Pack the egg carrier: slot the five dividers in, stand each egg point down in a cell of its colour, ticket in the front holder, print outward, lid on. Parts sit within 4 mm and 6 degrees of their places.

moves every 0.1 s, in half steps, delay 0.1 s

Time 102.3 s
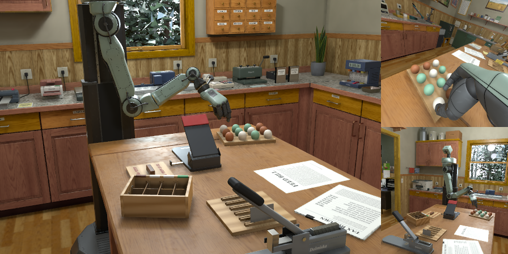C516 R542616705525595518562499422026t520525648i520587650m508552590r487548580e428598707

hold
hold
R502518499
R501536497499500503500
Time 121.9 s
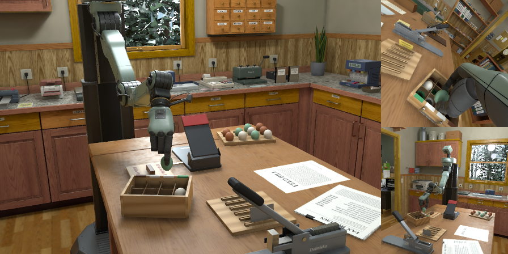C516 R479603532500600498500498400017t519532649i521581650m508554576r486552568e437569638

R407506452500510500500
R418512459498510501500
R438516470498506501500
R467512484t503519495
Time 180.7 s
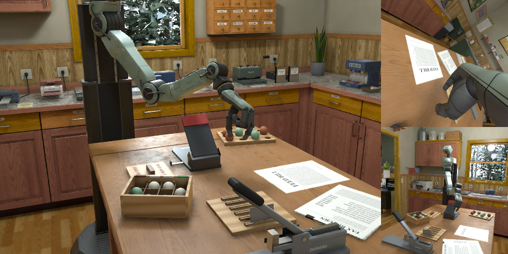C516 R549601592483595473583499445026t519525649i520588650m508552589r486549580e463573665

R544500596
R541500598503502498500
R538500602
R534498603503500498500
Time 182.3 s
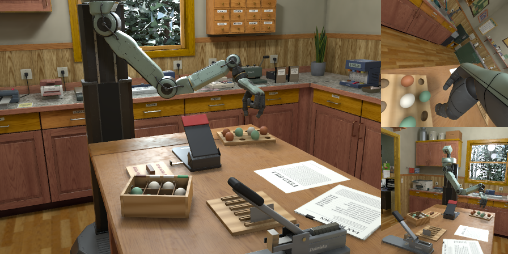C516 R574605683487597481581500441026t519525649i520588650m508552589r486549580e473575706

R506558552503500498500
R503550525
R500530507
hold
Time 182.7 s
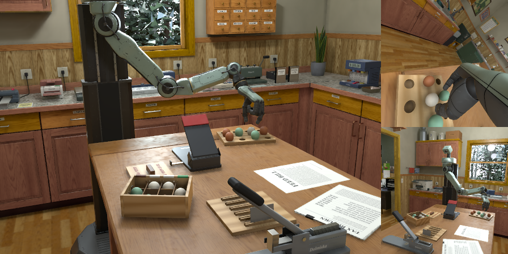C516 R576616695487598483580500441026t519525649i520588650m508552589r486549580e472575711

hold
hold
R499518498
R499536498
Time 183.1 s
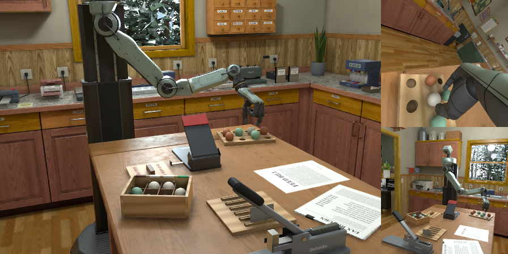C516 R576618695488598483580500441026t519525649i520588650m508552589r486549580e472575711

R499542498
R500534500
R500520500
hold
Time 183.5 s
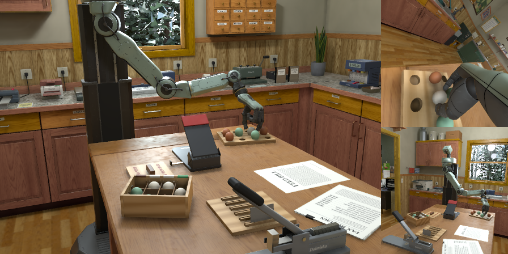C516 R576626695487598483581500441026t519525649i520588650m508552589r486549580e471576710

hold
Rt500502500i500497500
Rt500505500i500493500
Rt500505500
Rt500505500i501493500
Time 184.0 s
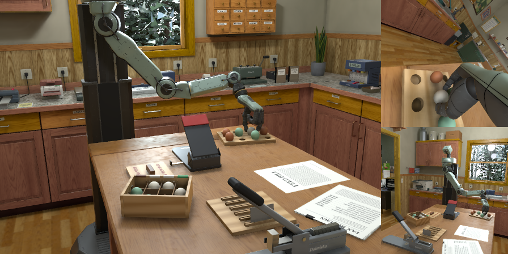C516 R576626695488598483581500441021t520528649i520583651m508552589r486549580e471576710

Rt500504500i500498499
Rt500506499i501491498m499500499r500500499
Rt501513497i502484496m500500496r500500496
Rt501519495i503479494
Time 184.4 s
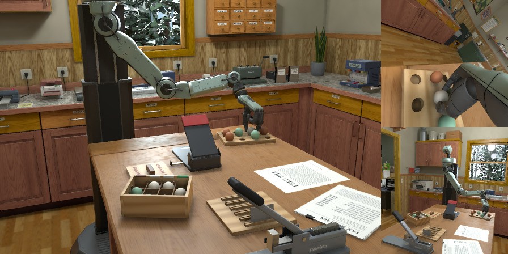C516 R576626695488598483581500441018t519530649i520581650m508552589r486549579e471576710

Rm500500496r500500496
Rt502519495i503479494m500500496r500500497
Rm500500496r500500497
Rm500500496r500501497
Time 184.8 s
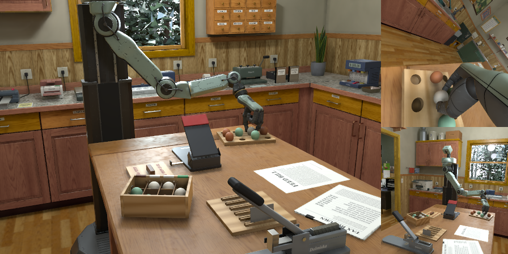C516 R576626695488598483581500441017t519530649i520580650m508552583r486549574e471576710

hold
R500494500m500500496r500501497
R500468500
R500440500m500500497r500501497
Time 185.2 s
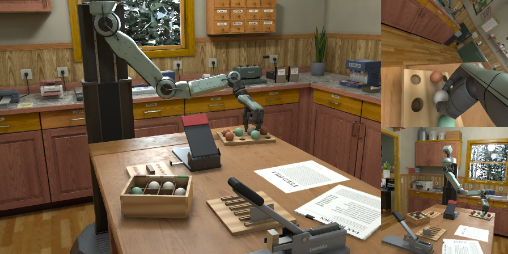C516 R576625695487598483581500441017t519530649i520580650m508553579r486550571e471576710

R500426500m500501498
R497424492498502501500
R493430461495502503500t502520495i503480495m500501499r500501499
R487440424495502506500
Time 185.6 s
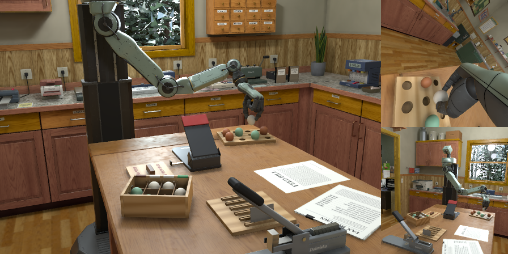C516 R576609694488598483580499440017t519530649i520580650m508553576r486551568e473575711

R481458394495504506500
R479474381492504506500
R477488378490504507500
R475492379491504508500
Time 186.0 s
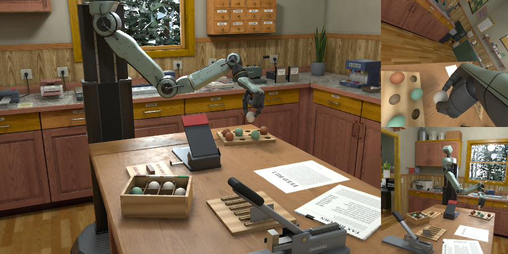C516 R571601670483596478579500438017t519530649i520580651m508554576r486552568e474574703

R472496381493504507500
R471500379492504506500
R468502379492504506500
R464500380492504506500
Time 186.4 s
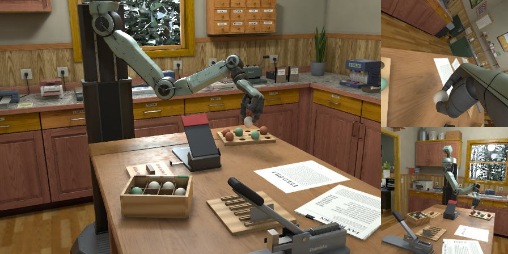C516 R565601643477594473577501436017t519530649i520580651m508554576r486552568e473574692

R461500383490502507500
R458502386490502507500
R455500385492504506500
R451500386492504506500
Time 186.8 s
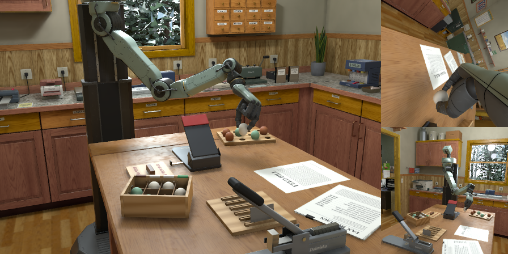C516 R556601617472591468575501434017t519530649i520580651m508554576r486552568e470574681

R445500388492504506500
R440502391492504506500
R437500393490504507500
R434500397490502507500
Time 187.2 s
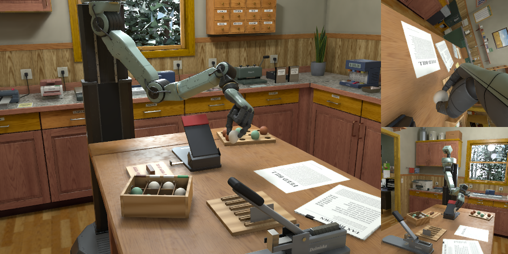C516 R544601592467587465573500432017t519530649i520580651m508554576r486552568e466573671

R429500400493502507500
R425502401493504507500
R422500403492504506500
R418500408492504506500t503520495
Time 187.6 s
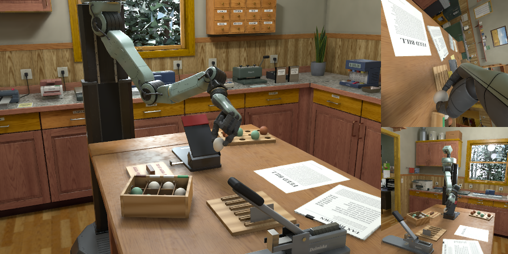C516 R525601567460583460571500430017t519530649i520580651m508554576r486552568e459573660

R413500412491504508500
R411500413491502508500
R411500416492502506500
R407502418492504506500
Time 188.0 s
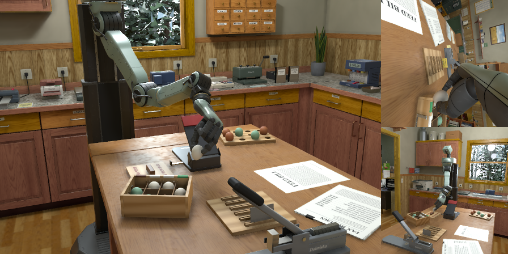C516 R508601550456579457570500428017t520530649i520580651m508554576r486552568e453574655

R404502420493504507500
R404502423493504507500
R405502425491504508500
R403506426491502508500
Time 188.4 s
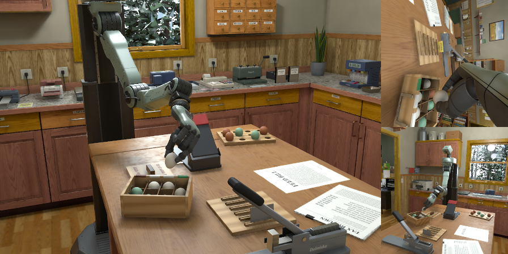C516 R487601532450574455568500426017t520530649i520580651m508554576r486552568e445574648

R401514427493502507500
R405520432493504507500
R428528448495504506500
R456532467495502503500
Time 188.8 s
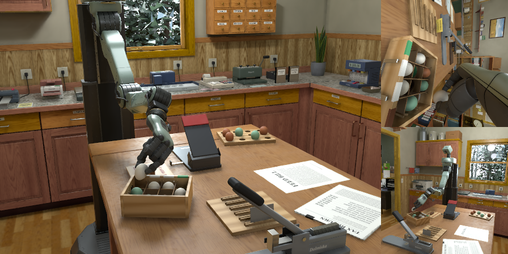C516 R466605516445569453565501424017t520530649i520580651m508554576r486552568e437572641

R480522485497500502500
hold
hold
hold
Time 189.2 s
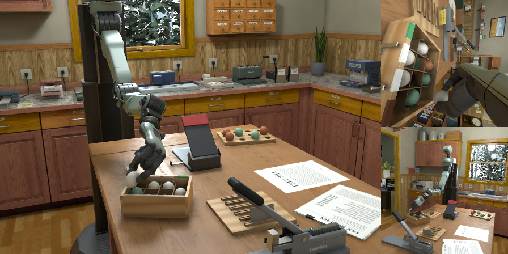C516 R462608513444567452565500424017t520530649i520580651m508554576r486552568e435572639

hold
R503522501
R503544501
R501550502
R500544500
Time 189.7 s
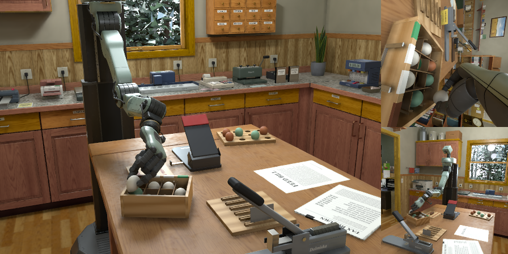C516 R462615513444567452565500424017t520530649i520580651m508554576r486552568e435572639

R500536500
R500526500t502515496i502485496
R501514502t501505499i501495499
Rt500499500i500501500
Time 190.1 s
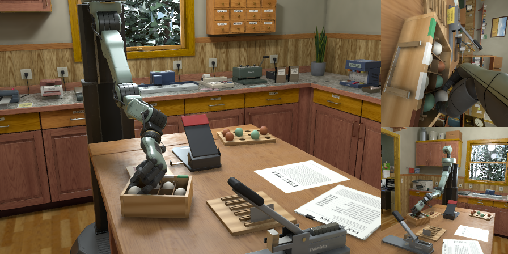C516 R462621513444567452565500424018t520530649i520580651m508554576r486552568e435571639

hold
Rt500499500
Rt500499500i500500499
Rt500496500i500502500
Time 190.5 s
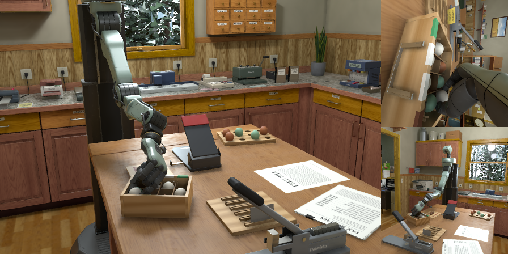C516 R462622513444567452565500424020t520529649i520582651m508554576r486552568e435571639

Rt500494500i499504500
Rt500493500
Rt500493500
R497498499t500493501
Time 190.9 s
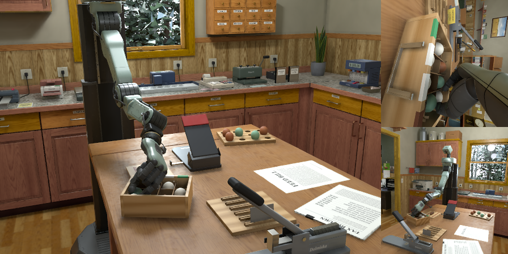C516 R462622513444567452565500424022t520528648i520584650m508554576r486552568e436571639

R497486499t500493501
R497476499t500493501
R500482500t499496500m500500501r500499501
hold
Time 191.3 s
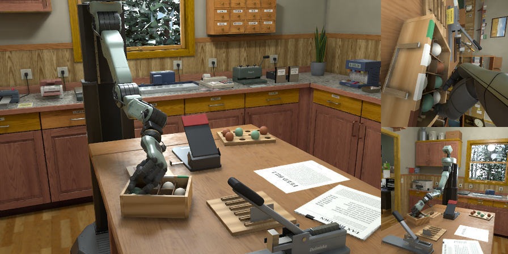C516 R462619513444567452565500424027t522524649i519586651m508554576r486552568e435572639

R499498498t497497500
hold
R500494500t498497500i500502499m500499504r500499503
R507464507501500497500t498497500m500499507r500499506
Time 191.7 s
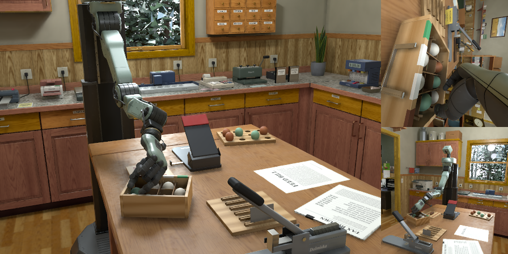C516 R462618513444567452565500424028t521523649i519586651m508554577r486551569e435571639

R521434517503502493500t498498500m500500507r500498507
R553430534508504490500t500503500i500500501m500500507r500499507
R582444553511506488500t500504500i500499500m500500506r500499505
R597462564511506488500t501504500i500499500
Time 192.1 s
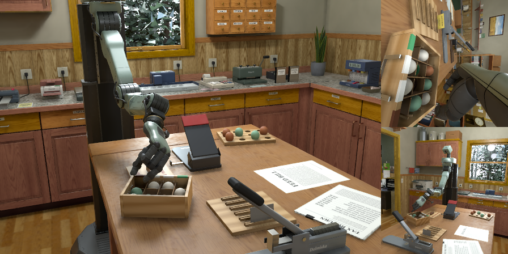C516 R468608517446571454564499423031t519521649i519588650m508553585r486549576e437572641

R602476568511506488500r500500502
R601486569513506487500
R600492572513506487500
R599496573511506488500
